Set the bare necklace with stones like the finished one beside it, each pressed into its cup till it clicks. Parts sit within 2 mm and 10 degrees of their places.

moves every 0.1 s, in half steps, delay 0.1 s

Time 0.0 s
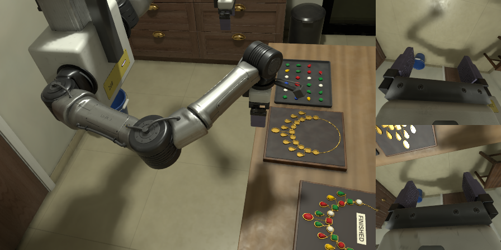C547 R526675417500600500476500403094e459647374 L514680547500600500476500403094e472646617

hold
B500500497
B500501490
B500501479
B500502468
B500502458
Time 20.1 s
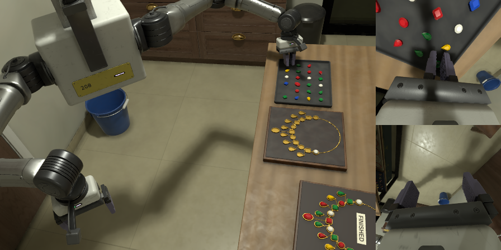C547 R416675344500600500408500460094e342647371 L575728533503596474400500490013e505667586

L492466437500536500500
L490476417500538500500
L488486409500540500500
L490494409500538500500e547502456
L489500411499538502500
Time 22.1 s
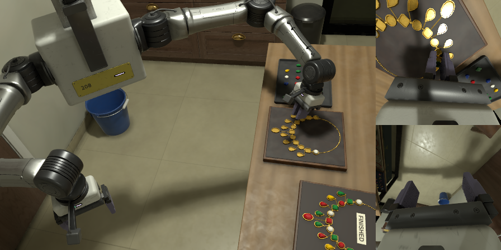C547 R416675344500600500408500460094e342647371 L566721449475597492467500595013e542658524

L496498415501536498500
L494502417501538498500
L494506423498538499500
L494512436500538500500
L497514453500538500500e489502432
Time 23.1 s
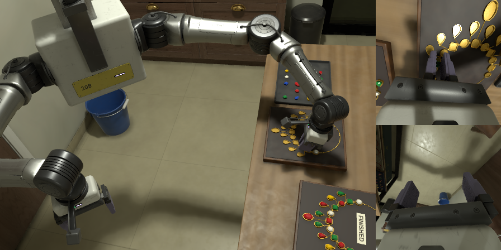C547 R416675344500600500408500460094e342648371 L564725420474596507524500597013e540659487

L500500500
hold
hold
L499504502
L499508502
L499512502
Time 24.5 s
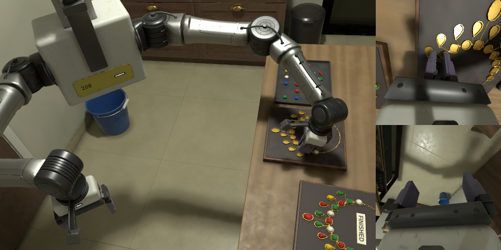C547 R417675344500600500408500460094e342648371 L564727420474596506524500597013e540660487

hold
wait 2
L499506502
L499498502
L500498500500500500500
L500496500
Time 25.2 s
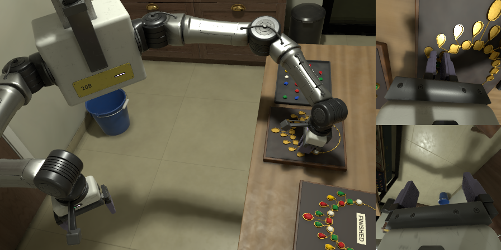C547 R416675344500600500408500460094e342648371 L564727420475597506524500597013e540660488

hold
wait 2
L500498500500500500510
L500500500500500500507
hold
hold
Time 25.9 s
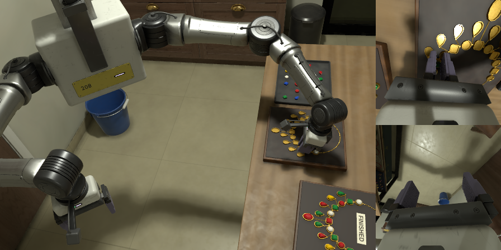C547 R416675344500600500408500460094e342648371 L564727420475597506524500597017e540660488

hold
hold
hold
L500484500
L501470504
L504472522500494500500
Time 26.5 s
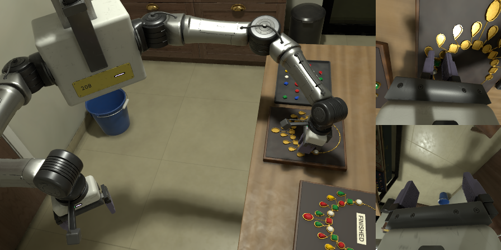C547 R416675344500600500408500460094e342648371 L564725421475597506524500597020e540660488

L505484545500488500500
Re500500500 L506492577500480500500e514486584
L510494599500476500500
L513498608500474500500
L511500608500472500500
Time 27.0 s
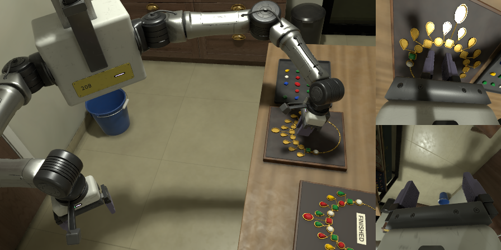C547 R416675344500600500408500460094e342648371 L566722438475597502509500600020e543657505

L511500608499472502500
L512500606499472502500
L511500608502474501500
L511500608502474501500
L513500608500472500500
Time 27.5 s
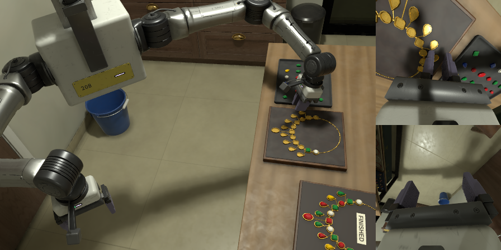C547 R416675344500600500408500460094e342648371 L569721466475597496485500599020e540658533

L514502607500472500500
L512512598500476500500
L510522583500480500500e470514558
L507528561500484500500
L504528541500488500500
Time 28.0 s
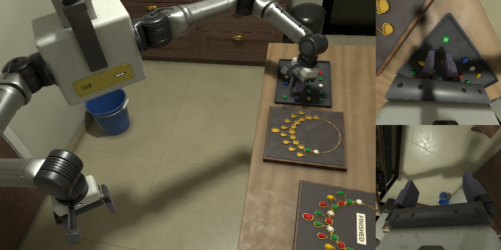C547 R416675344500600500408500460094e342648371 L572724490476597490464500593020e532661554

L502524521
L502520507
hold
L501504498
hold
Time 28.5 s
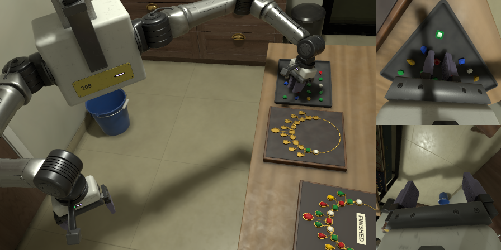C547 R416675344500600500408500460094e342648371 L572729494477597489460500592020e530662557

hold
L500508500500498500500
L500514500500496500500
L500514500
L500510500
hold
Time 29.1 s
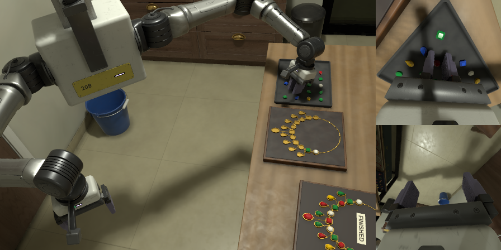C547 R416675344500600500408500460094e342648371 L572731494477597489459500591020e531662557

hold
hold
L500500500500500500480
hold
hold
hold
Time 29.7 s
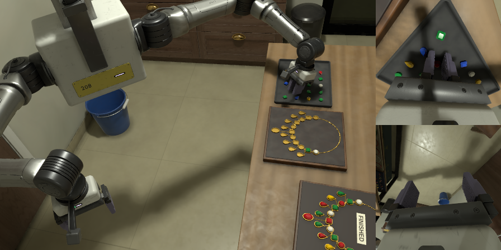C547 R416675344500600500408500460094e342648371 L572732494477597489459500591014e531662557

hold
hold
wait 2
L500480500
L499460498
L496452480500504500500
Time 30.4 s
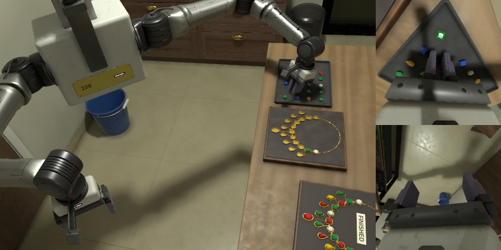C547 R416675344500600500408500460094e342648371 L572729494477597489458500591013e531662557

L492456456500508500500
L487466425500512500500
L483478405500516500500
L480488394500518500500
L480496396499516502500
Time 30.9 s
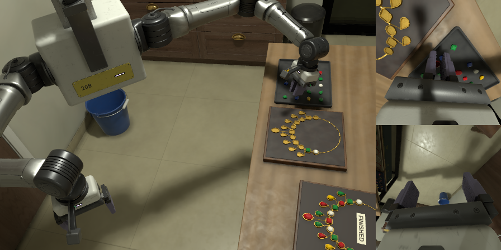C547 R416675344500600500408500460094e342648371 L569721478476597492468500595013e534660550

L481500396499516502500
L481500396500518500500
Re500502500 L481500396500518500500e520486406
L481500396500516500500
L483498397499516498500
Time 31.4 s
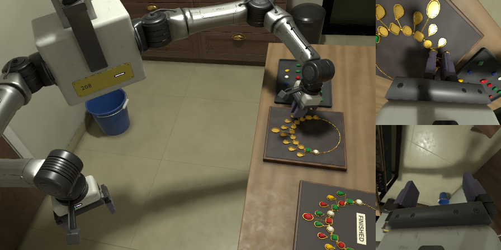C547 R416675344500600500408500460094e342648371 L564721451474596496483500598013e541658527

L481502398498518499500
L482508409500516500500
L485512420500512500500
L489512440500510500500e496500438
L493512460e497500455
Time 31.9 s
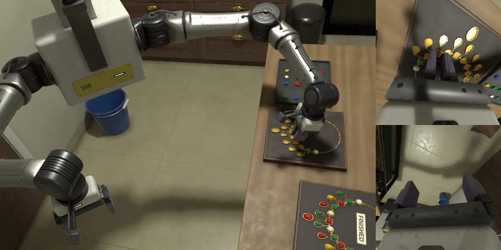C547 R416675344500600500408500460094e342648371 L560722427474596499496500600013e542657503

L498514480500504500500e497502476
L500516494
L499512502
hold
L502500501
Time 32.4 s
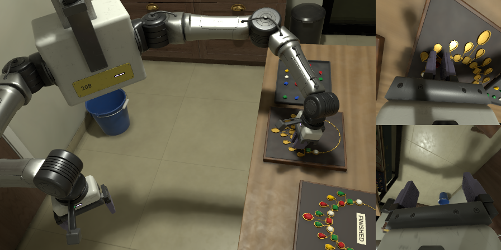C547 R416675344500600500408500460094e342648371 L559725423474596500499500600013e542658496

hold
L500500500
hold
L499504502
L500508500
L500512500
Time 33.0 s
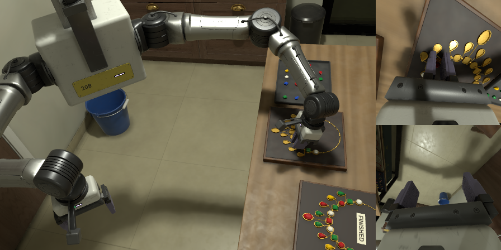C547 R416675344500600500408500460094e342648371 L559726424474596500499500600013e542658496

L500510500
L500506500
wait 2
L498510501
L498514501
L498516501
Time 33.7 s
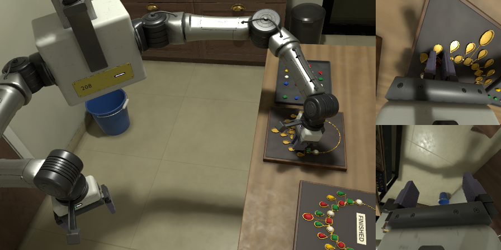C547 R417675344500600500408500460094e342648371 L559727423474596500499500600013e542659496

L498518501500500500500
hold
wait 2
L498506499
L500498500
hold
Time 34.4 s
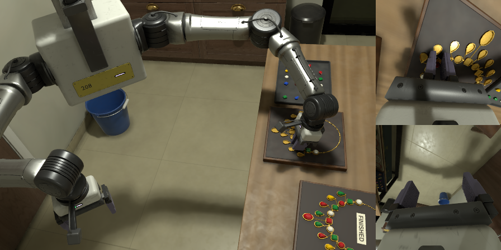C547 R417675344500600500408500460094e342648371 L559727423474597500498500600013e542659496

L500496500
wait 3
L500498500500500500510
L500500500500500500507
hold
hold
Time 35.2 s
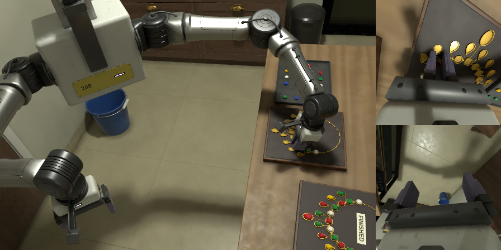C547 R416675344500600500408500460094e342648371 L559727423474597499499500600016e542659496

hold
hold
hold
L500484500
L501472502500496500500
L511472518500484500500
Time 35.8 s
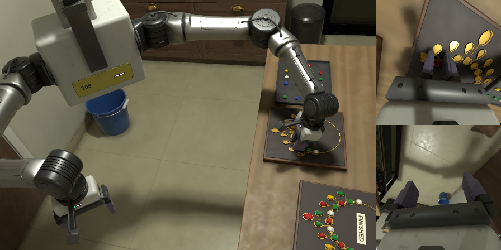C547 R416675344500600500408500460094e342648371 L559725423474597499498500600020e542659496

L522484538500470500500
Re500498500 L535490565500464500500e505490566
L544494582500462500500
L549496592500460500500
L551500593500460500500
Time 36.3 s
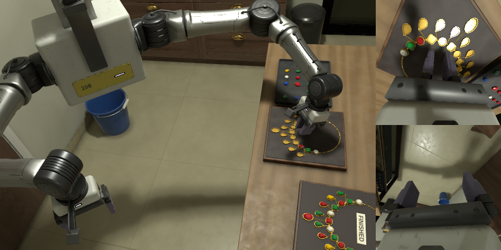C547 R416675344500600500408500460094e342648371 L567722438475597492471500596020e543657510

L551500593500462500500
L551500593500462500500
L551500593500462500500
L553502593500462500500
L553500593500462500500
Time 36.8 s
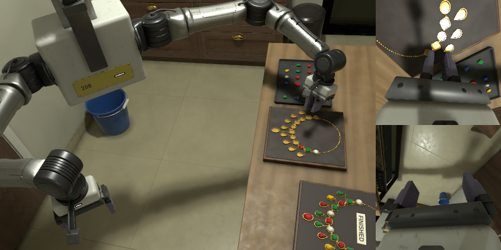C547 R416675344500600500408500460094e342648371 L581721462479597484440500580020e541658530

L552502591500460500500
L548512584502460501500
L542522574502462501500
L534528554500462500500
L524528537500464500500
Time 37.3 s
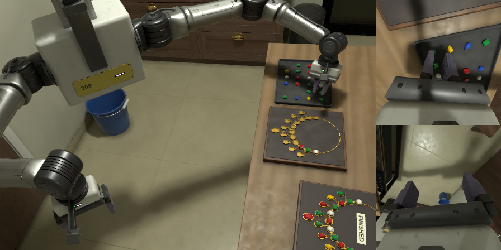C547 R416675344500600500408500460094e342648371 L593724483486597478416500554020e538660542

L513526519500476500500
L505520506
hold
hold
L500500500
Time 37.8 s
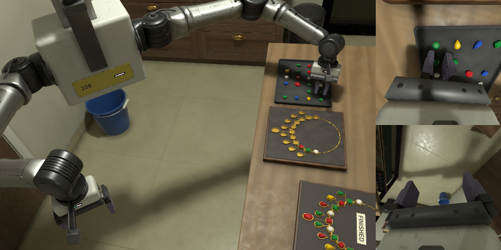C547 R416675344500600500408500460094e342648371 L595729487489597476409500542020e537660543

hold
L500502500
L501508498
L501514498500502500500
L498514499
L498510501
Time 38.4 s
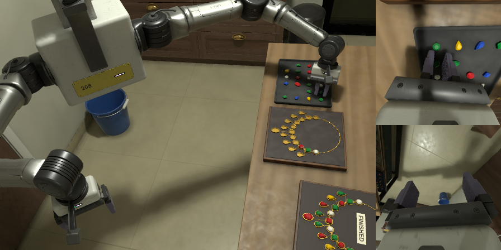C547 R416675344500600500408500460094e342648371 L595731487489596476409500543020e537660542

L500504500
hold
hold
L500500500500500500480
hold
hold
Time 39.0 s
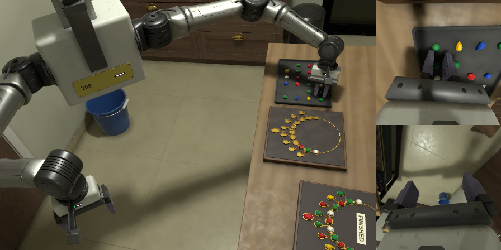C547 R416675344500600500408500460094e342648371 L595732487489597476410500543020e537660542

hold
hold
hold
hold
hold
L500480500
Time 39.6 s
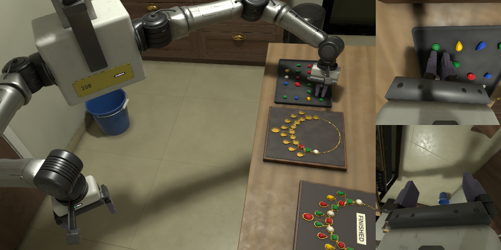C547 R416675344500600500408500460094e342648371 L595732487489597476410500543012e537660542

L499462498500502500500
L491452483500508500500
L479456460500516500500
L463466435500528500500
L452478416500536500500
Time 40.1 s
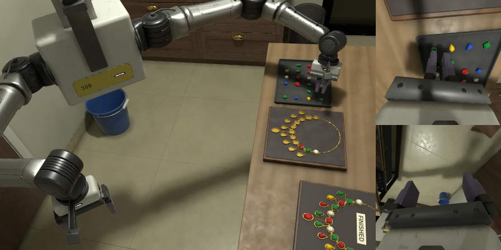C547 R416675344500600500408500460094e342648371 L592723481487597477413500550012e537660543

L449488407500540500500
L449496407500540500500
Re502500501 L448500409500540500500e516490440
L450502412500540500500e513488435
L450498410500540500500e513490431
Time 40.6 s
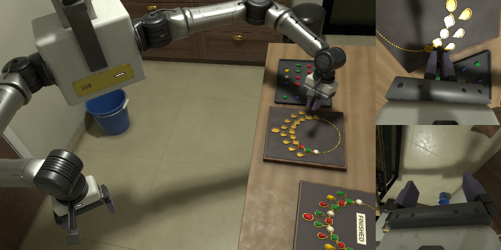C547 R416675344500600500408500460094e342648371 L579721458480597484436500577012e540659532

L450502412500540500500e509496428
L450500410500540500500e507494423
L452500410499540502500e504496420
L452498410499540502500e500498416
L453500413500538500500e497500413
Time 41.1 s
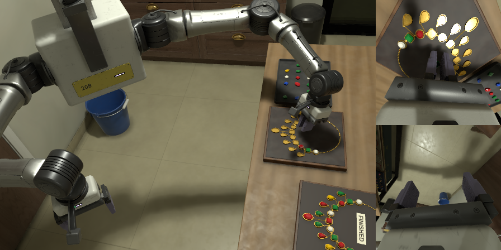C547 R416675344500600500408500460094e342648371 L566721435475597492468500595012e543657512

L455506420500536500500e491496420
L462512432498530499500e492502431
L473512450498522499500
L483512466500516500500
L493516483
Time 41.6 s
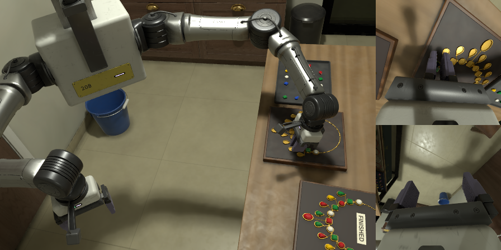C547 R416675344500600500408500460094e342648371 L557723417474597498494500600012e541657493

L497516495
L499512502
hold
hold
hold
L502504499
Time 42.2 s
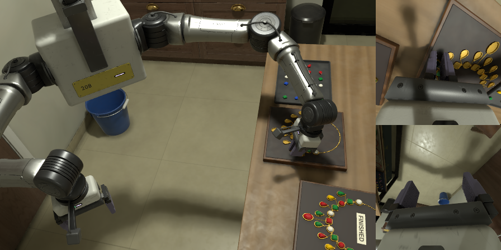C547 R416675344500600500408500460094e342648371 L556725416474597499496500600012e540659490

L502508499
L500510500
L500510500
hold
L500504500
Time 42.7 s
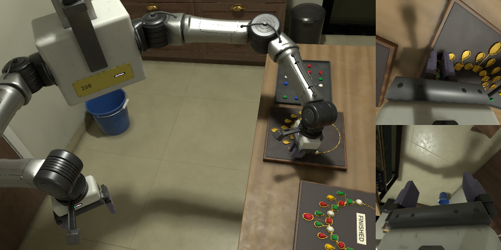C547 R416675344500600500408500460094e342648371 L556727416474596499496500600012e540659490

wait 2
L500510500
L498514499
L498516499
L498518499
hold
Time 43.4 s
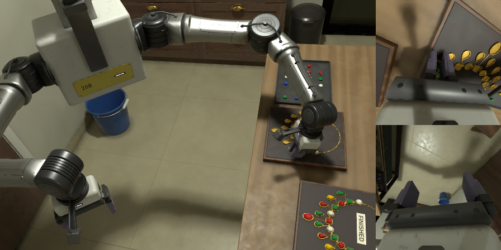C547 R417675344500600500408500460094e342648371 L556727416474597499496500600012e540659489

hold
hold
L500506500
L500498500
L500496500
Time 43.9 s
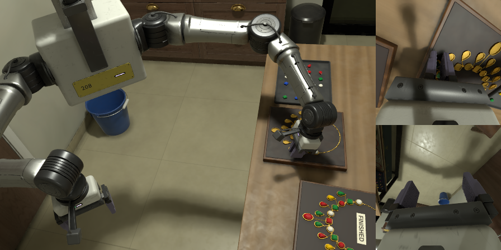C547 R416675344500600500408500460094e342648371 L556727416474596499496500600012e540660489

hold
L501496498
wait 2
L501498498500502500510
L501498498500502500509
hold
L501500498
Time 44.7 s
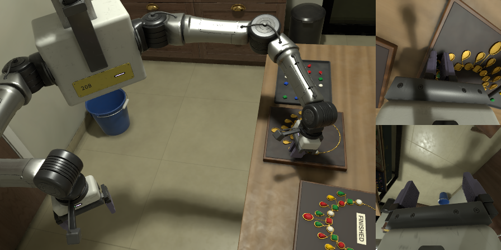C547 R416675344500600500408500460094e342648371 L556727416473596499497500600012e540660489

hold
L501502502
hold
hold
hold
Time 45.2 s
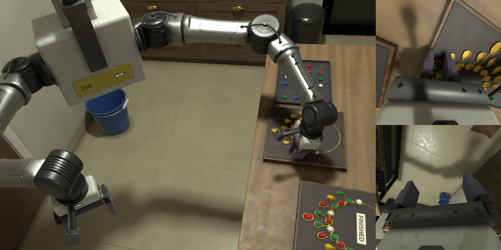C547 R416675344500600500408500460094e342648371 L556727416474596499497500600021e540660489

hold
hold
L500484500
L501470502500498500500
L507472519500494500500
L514484542500488500500
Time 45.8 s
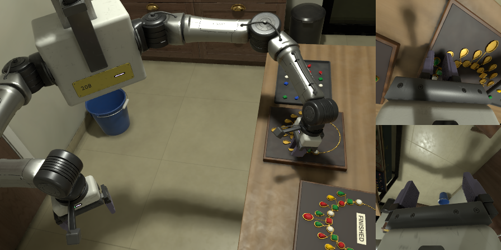C547 R416675344500600500408500460094e342648371 L556723416474596499496500600021e540659490

Re500498500 L523492568500482500500e510488570
L528494586500478500500e510490583
L532496593500476500500e507496594
L534498594500474500500e501502592
L532500593500474500500
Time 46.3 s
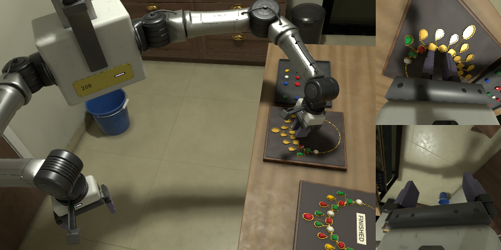C547 R417675344500600500408500460094e342648371 L563721436475597494478500598021e543657508

L532502595500476500500
L532500595500476500500
L534500594500474500500
L534500594502474501500
L534500594502476501500
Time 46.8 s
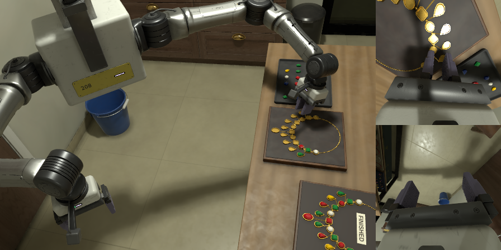C547 R416675344500600500408500460094e342648371 L572722460477597488456501590021e541658531

L534500594500476500500
L534500594500474500500
L534500594500474500500
L535502592500476500500e474512553
L531512585500478500500
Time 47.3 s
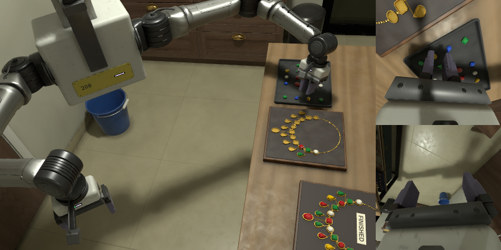C547 R416675344500600500408500460094e342648371 L581721485480597483437500578021e535660548

L525524575500480500500
L519528556500486500500
L514528538500490500500
L509524517
L505520506
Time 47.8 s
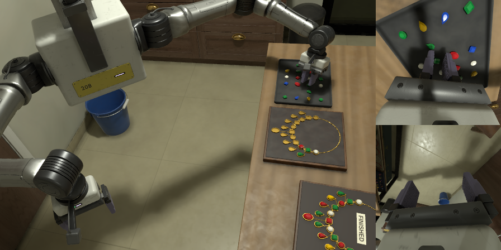C547 R416675344500600500408500460094e342648371 L586727500482596481427500568021e531662556

L500510500
hold
hold
hold
L500508500
L500514500
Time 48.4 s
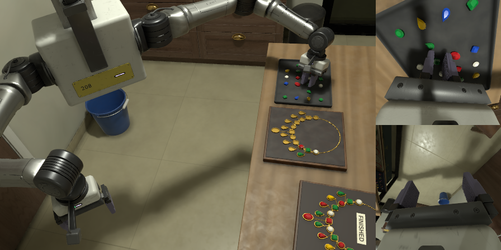C547 R416675344500600500408500460094e342648371 L586729500482596481427500569021e531662556

L500514500
L501510498
hold
hold
hold
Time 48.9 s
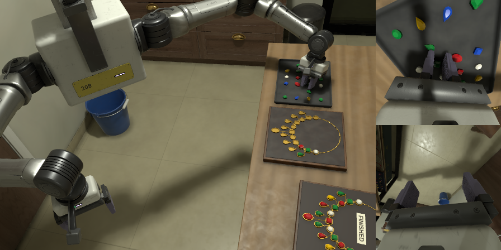C547 R416675344500600500408500460094e342648371 L586732500482596481427500569021e532662554

L499500502500500500480
hold
hold
hold
hold
hold
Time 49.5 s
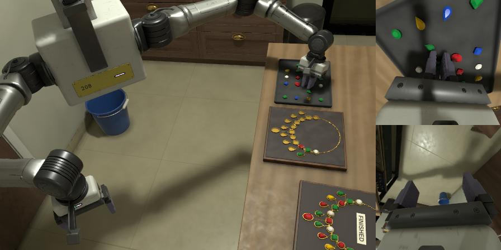C547 R416675344500600500408500460094e342648371 L586732500482596481427500569013e532662555

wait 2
L500480500
L499462496
L491454481500508500500
L483456461500516500500
L472466435500528500500
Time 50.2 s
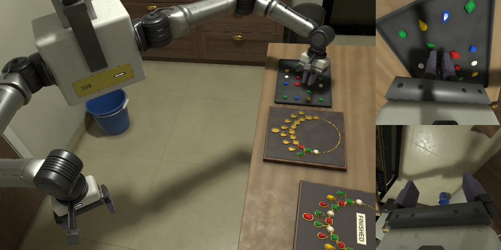C547 R416675344500600500408500460094e342648371 L586726499482597481428500570013e531661556

L464478418500536500500
L461488409502538501500
L461496409500538500500
L460500411500538500500
L460500411500538500500
